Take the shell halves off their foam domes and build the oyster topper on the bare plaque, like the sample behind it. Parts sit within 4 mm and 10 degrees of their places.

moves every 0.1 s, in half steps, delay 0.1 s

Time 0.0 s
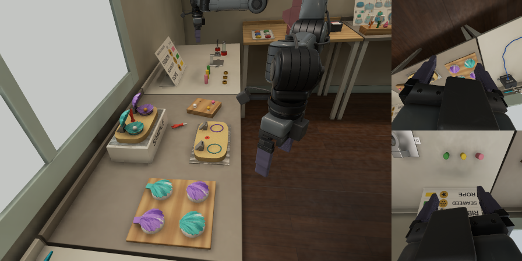C537 R493611632493600499506499400094e576559594 L537600344495600500432497427094e577557425

hold
R498500500500498500500
R492496498503494503500
R480490497507486506500
R465484491510474509500
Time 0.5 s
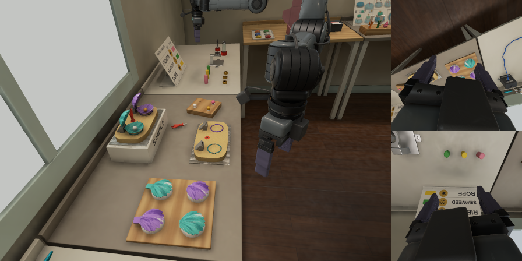C537 R492611631492600500510501400094e576559594 L537600344495600500432497427094e577557425

R450476488513464514500
R437466480518454517500
R425456469523446522500e499500494
R416448457524440527500e500502492
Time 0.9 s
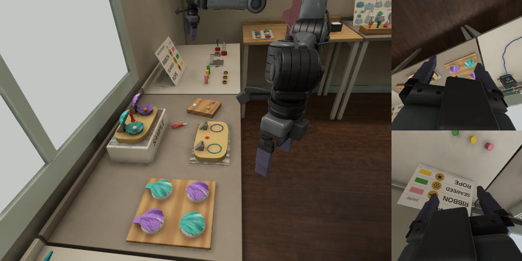C537 R479604628479598508539516409094e574558592 L537600344495600500432497427094e577557425

R410440441526432529500e497500489
R404428421529424534500e493498488
R407422403532418537500e495498488
R416422380534412539500e494498490
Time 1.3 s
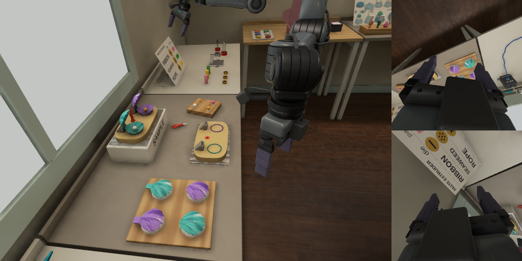C537 R459590613452587509572545447094e573558591 L537600344495600500432497427094e577557425

R430422357535406542500e493498494
R450430335537400542500e494496499
R474444321536400540500e491494502
R505456314530400538500e491494504
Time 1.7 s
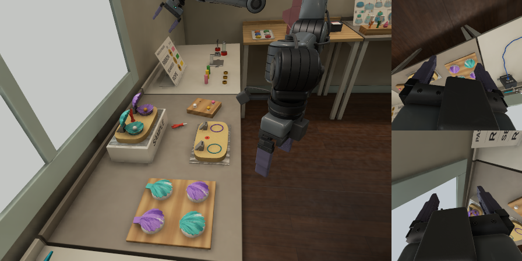C537 R446574579428569486566573518094e572557590 L537600344495600500432497427094e577557425

R535468317526402535500e490496506
R560482331521408530500e490496506
R578492352517414525500e490494506
R588500375513422522500e492494506
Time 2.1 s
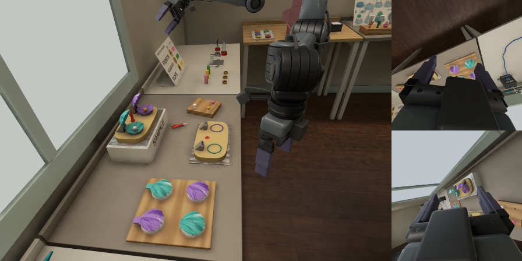C537 R455568541436557448515575564094e570556591 L537600344495600500432497427094e577558425

R590504401508432516500
R585508424505442512500
R573508446504454509500
R556506464503466505500
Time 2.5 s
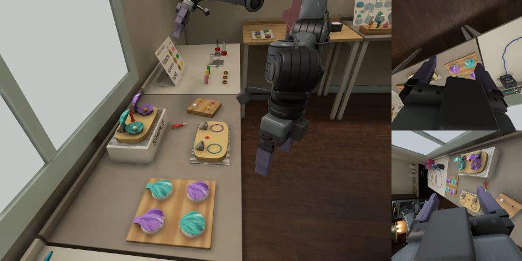C537 R474569521460554426473570566094e569555592 L537600344495600500432497427094e577557425

R534506480501478502500
R514502493
hold
R500500500
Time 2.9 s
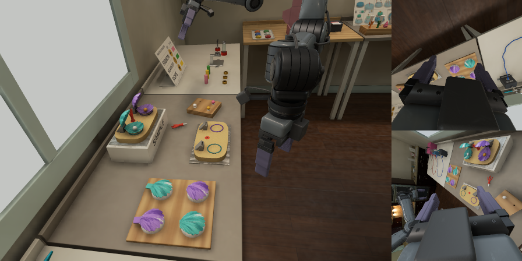C537 R481569517469554422463569563094e568555592 L537600344495600500432497427094e577557425

hold
hold
B501502505
B504507516
B508513531
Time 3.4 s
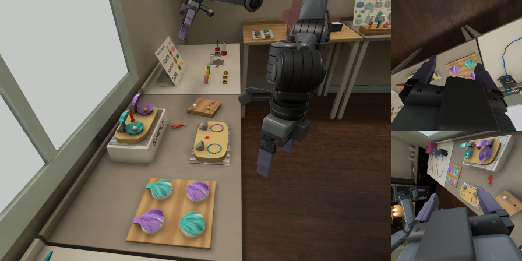C537 R480569515470555422463569562094e567555592 L538600343495600500433497426094e577558424

B511519544
B513524555
B515527564
B516530569
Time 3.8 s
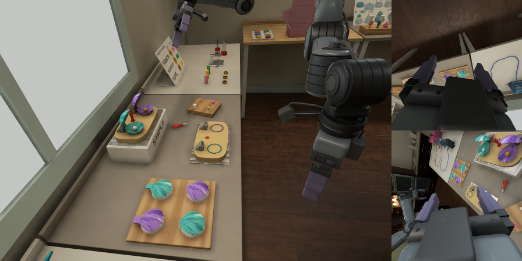C537 R476569487482554418454569556094e553555578 L559600326495600499444497417094e584558413

B517531571
B517530570
B515528566
B513525559
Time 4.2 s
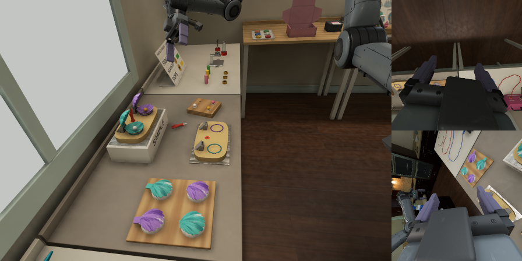C537 R478569446500554416443569545094e533555552 L593600306496600498464497407094e599557397

B511521549
B509516537
B506510523
B502504509
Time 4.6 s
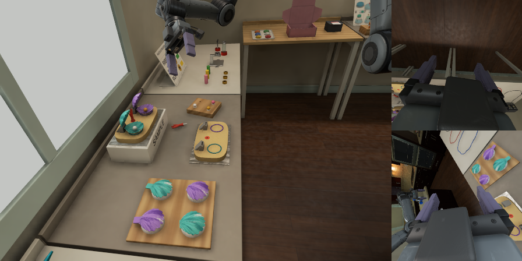C537 R484569420512554417437569536094e523555530 L618600297496600498477497403094e612557388

hold
hold
hold
hold
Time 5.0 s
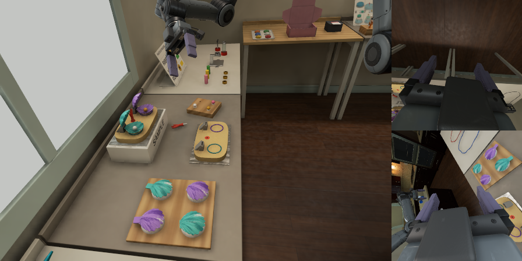C537 R484569419512555417437569536094e522555528 L619600298496600498478497403094e613557387

hold
L498502500
L490506498499506498500
L474514496497516495500
L454524493494526492500
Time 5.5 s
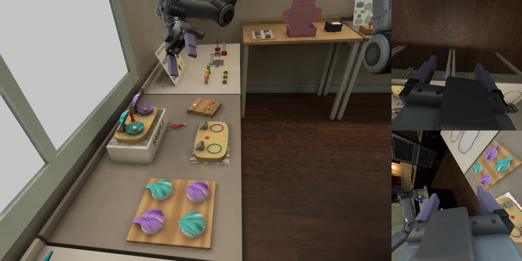C537 R484569419512554417437569536094e522555528 L617601297497600497474496404094e613558387

L434534490490538489500
L412544491489548487500
L390548494485556484500
L370552501483566486500
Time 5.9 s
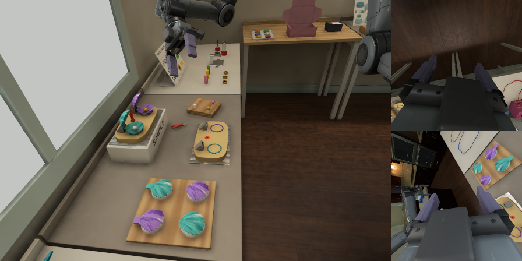C537 R484569419512554417437569536094e522555528 L601609295504599489445494417094e610559389

L351556513482574487500e466508522
L331556524480578489500e461508525
L317552539478582490500e464508530
L311548558475584494500e468508531
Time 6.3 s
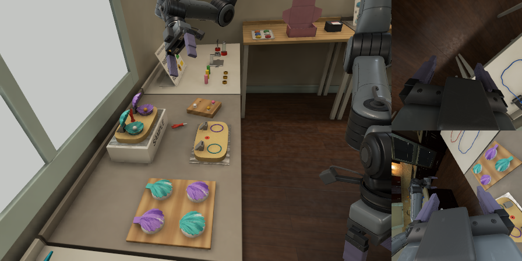C537 R484569419512554417437569536094e522555528 L566622298504596473408493462094e603560394

L306544578476582496500e469508534
L308538595476580498500e469508534
L319530608477578503500e471506534
L336522616480572505500
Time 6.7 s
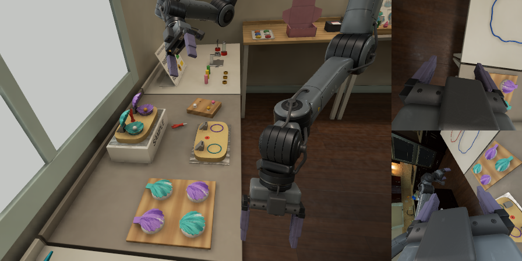C537 R484569419512554417437569536094e522555528 L524631316485590458403495524094e596562400

L358514615482564506500
L383510609484554506500
L409506593486544507500
L434504574490532506500
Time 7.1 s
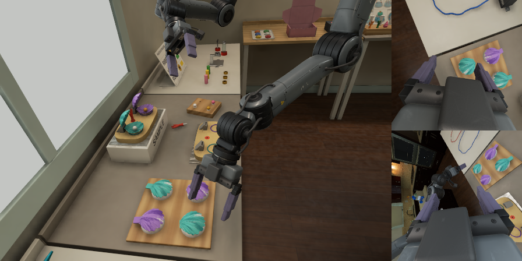C537 R484569419512554417437569536094e522555528 L494634341462583459424498565094e591562406

L459500548495520505500
L480500522497510503500
hold
hold
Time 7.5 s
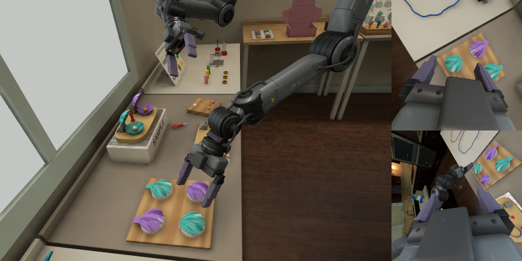C537 R484569419512554417437569536094e522555528 L487634349455580461434499575094e589562408

hold
R500504500 L500504500
R500516500e500516500 L500516500e499516504
R500532500e500534500 L500530500e499534504
R502544500e500542500 L502544500e500542500
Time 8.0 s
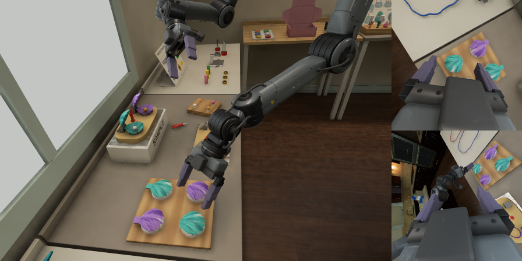C537 R484572419512554417437569536094e522556528 L486637349455580461434499575094e589564408

R500550500e503542503 L500552500e496540499
R500550500e501542502 L500548500e496538499
R500540500e500540500 L500538500e500540500
R500536500e500540498 L502538500e502540500
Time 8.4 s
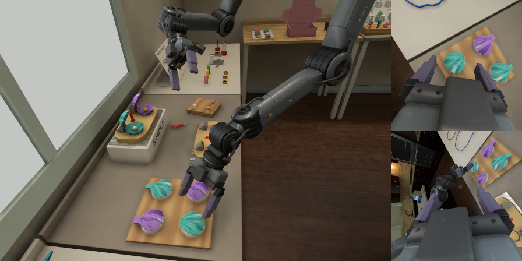C537 R484583419512555417437569536094e523565528 L487647349455580461433499575094e588573408

R500538500e500540500 L500540500e500540500
R500536500e498540500 L500536500e502540500
R500524500e497534497 L500522500e506540501
hold
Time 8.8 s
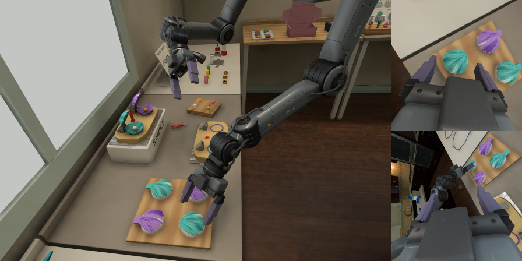C537 R484591419512554417437569536094e523574528 L487655349455580461433499575094e589582408

R500500500
L499500498
hold
hold
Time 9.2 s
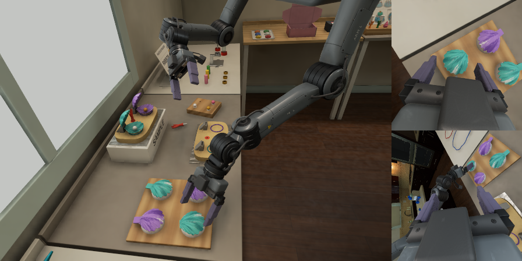C537 R484591419512554417437569536094e522577528 L487656349455580461433499575094e589584409

R500512500 L498506500
R498526500 L496512499
R500546500 L495522497
R500564500 L493530496
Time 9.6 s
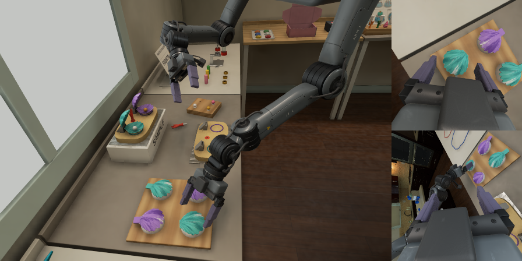C537 R484595419512554417437569536094e523577528 L486658349455580461433499575094e588584408

R500578500 L493532494
R498584500 L493530494
R498582501 L493526494
R500570500 L495522495502502499481
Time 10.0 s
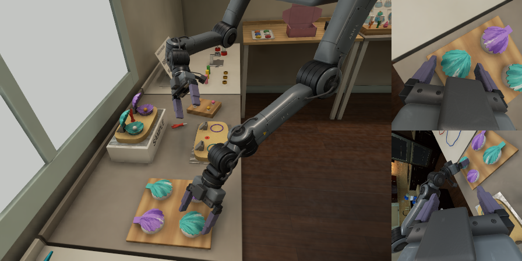C537 R484613419513554417437569536094e526579529 L485665348455580461433499575094e583582407

R500550500 L495514497
R498532500500500500500 L497508495500500500500
R500514502
hold
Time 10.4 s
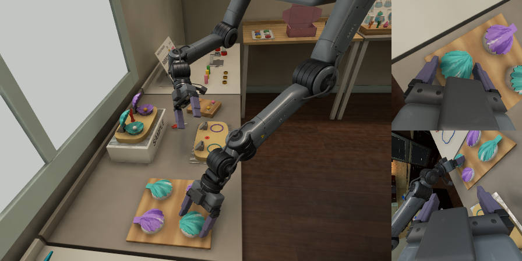C537 R484622419513554417437569536094e527579529 L484667347455580462434498575079e579580405

R500502500
hold
hold
hold
L502494500
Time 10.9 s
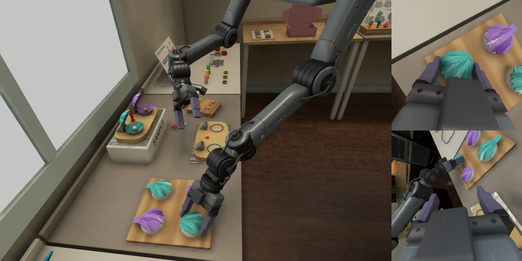C537 R484623419513554417437569536094e527579529 L484667347455580462434498575077e579580405

R500498500 L501484502
L500472500
L498464501498504500500
L499466506494512501500
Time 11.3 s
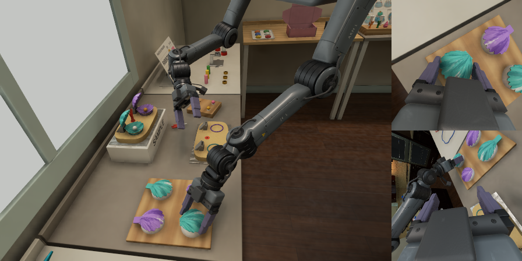C537 R484622419513554417437569536094e527579529 L484664347455580462434498575077e582581406

L499472512492520500500
L500480516488528497500
L498482516486532499500
L498486518485534501500
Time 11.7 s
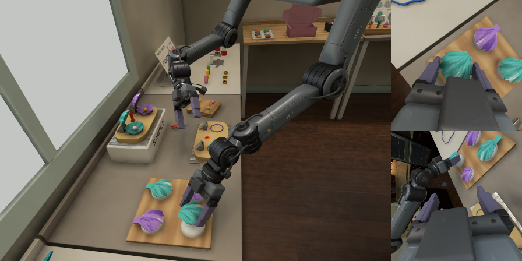C537 R484622419513554417437569536094e527579529 L484657349450579464446504584077e588583405

L497488520484534500500
L497486520482534500500
L497486520482534500500
L499488520484532500500
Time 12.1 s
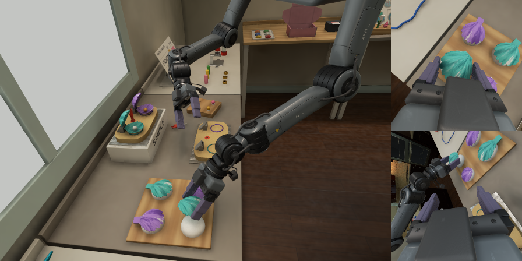C537 R484622419513554417437569536094e527579529 L483654354441574468469516594077e595584402

L497488520483532502500
L499488520481532502500
L498488518479532501500
L497488520479532503500
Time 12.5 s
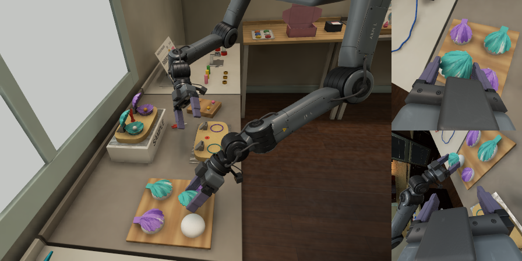C537 R484622419513554417437569536094e527579529 L483651358434570473493530595077e601583398

L499488520478530505500
L499488520478528505500
L498488518478528505500
L498488518478530505500
